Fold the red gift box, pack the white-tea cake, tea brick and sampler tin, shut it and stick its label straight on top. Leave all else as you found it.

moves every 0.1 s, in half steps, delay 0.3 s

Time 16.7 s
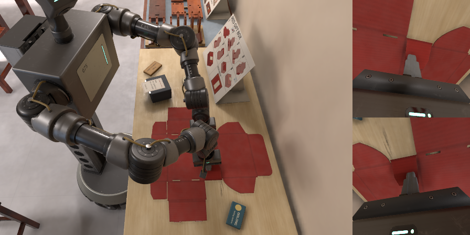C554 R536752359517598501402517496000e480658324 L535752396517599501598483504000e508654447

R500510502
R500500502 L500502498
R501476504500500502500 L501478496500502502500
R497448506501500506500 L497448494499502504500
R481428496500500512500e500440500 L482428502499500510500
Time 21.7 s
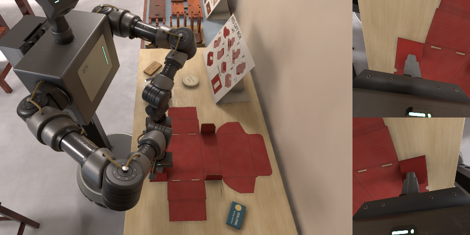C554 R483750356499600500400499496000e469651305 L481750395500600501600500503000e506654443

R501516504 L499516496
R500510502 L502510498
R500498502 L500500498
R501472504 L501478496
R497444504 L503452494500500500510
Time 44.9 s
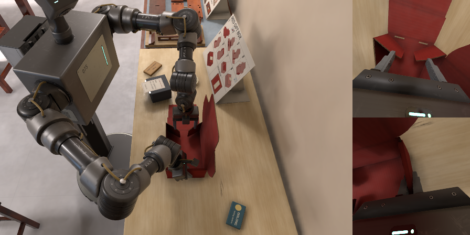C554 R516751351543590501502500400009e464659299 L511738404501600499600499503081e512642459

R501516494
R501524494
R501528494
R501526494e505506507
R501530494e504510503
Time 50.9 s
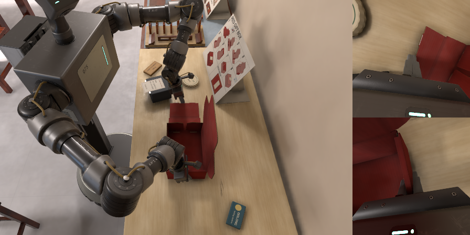C554 R515754350536593500501499400009e466659301 L509750452528596490511486402000e517649502

L498490458480520519500
L496502458473518524500
L494506456469512526500
L490512455471508522500
L491516461474506518500
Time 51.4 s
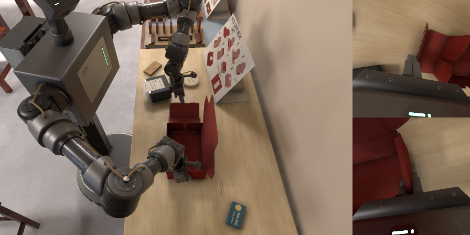C554 R515754350536593500501499400009e466659301 L508744442515596476502475403000e515647510

L495512476483504510500
L499504490
hold
hold
hold
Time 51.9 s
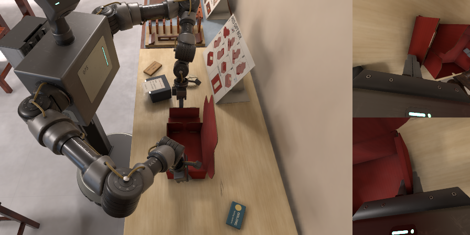C554 R515754350536593500501500400009e466659301 L506746435501591459502459409000e513656518

L496528503502500502500
L492552501506500501500e507524479
L494556499520498497500e516518437
L499544494529498494500e522500406
L500528488524498495500
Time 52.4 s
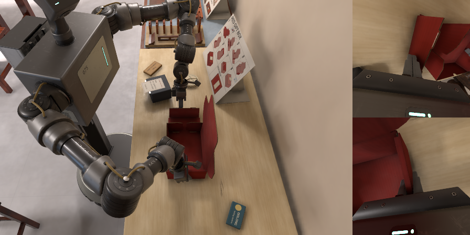C554 R515754350536593500502500400009e466659301 L505751435500592460502460408000e514659517

L502512484512500496500
L502502484504500499500
L502492484
L502482484
L502472482
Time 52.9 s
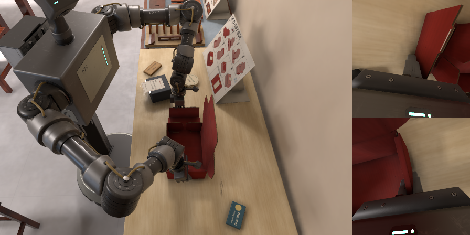C554 R515754350537593500502500400009e466659301 L505756434504597476502476403000e517657502

L503466477498500498500
L502460471497498496500
L503456463501498496500
L502456457505500495500
L504460451509500495500
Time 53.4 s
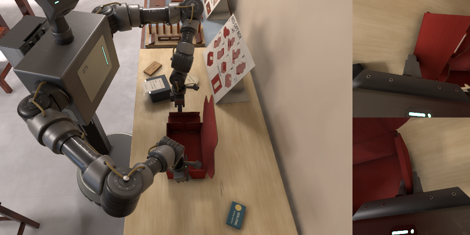C554 R515754350537593500501500400009e466659301 L505748432505597477502477403000e517651499

L503466447511498494500
L503476445515498492500e489462403
L504484443517500492500e481466391
L504494443521500489500
L505502449520498487525
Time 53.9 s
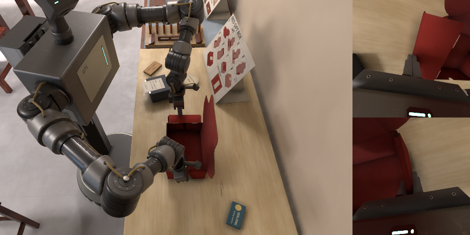C554 R515754350537593500501500400009e466659301 L505738422509598485502485401000e517642485

L508506469515498488500
L513508490507500489540
L518508498501500490539
L518506500501500490540
L518502500500500488534
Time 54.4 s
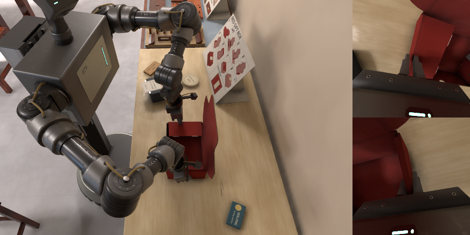C554 R515754350537593500501500400009e466659302 L505735410518598500502500400018e511636460

L516502502501498490500
L510500503501498494500
hold
L504502501
hold
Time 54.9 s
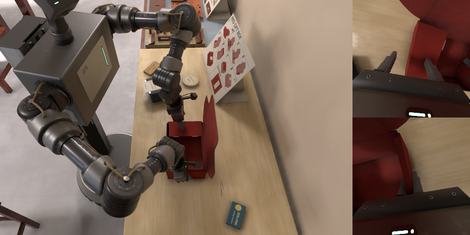C554 R515754350537593500501500400009e466659301 L509736410527596500502499400074e510636457

L506504499500500498495
L512514498501500492500
L522526495502500486491
L524528483502500484500
L525526474500500484497
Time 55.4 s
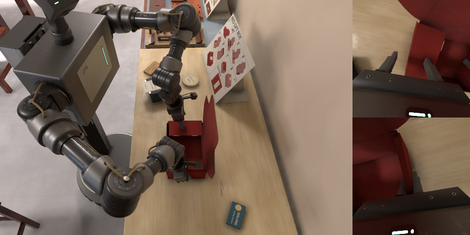C554 R515754350537593500501500400009e466659301 L510736410528596500502499400069e510636457

L523532475500500486500
L520536481501500490481
L514538498
L508534511498500498475
L502532516
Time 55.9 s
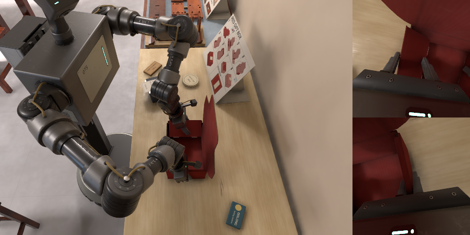C554 R515754350537593500501500400009e466659301 L515744405541591501502500400045e507643447

L499528510498500500481
L501526510
L501524504
L500528502
L500528502
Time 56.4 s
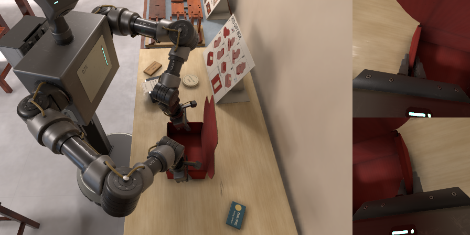C554 R515754350537593500501499400009e466659301 L516749410543590500502500400011e509647449

L500526500
L502524502
L502526502
L502528502e499516494
L502530502
